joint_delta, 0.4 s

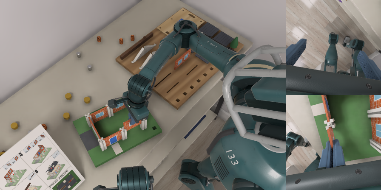R joints 79 44 -81 115 -101 86 30, 428 -131 126, 12 11 -99, 65 -76 -1, 3. L joints 103 52 -79 123 -72 103 -106, 349 187 261, 0 0 -100, 0 -100 0, 110. Torso joints 372. Base. Camera 295 368 1114, 10 -53 -84, -98 -18 0

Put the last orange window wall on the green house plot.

R454501473496441457500497 B500500500
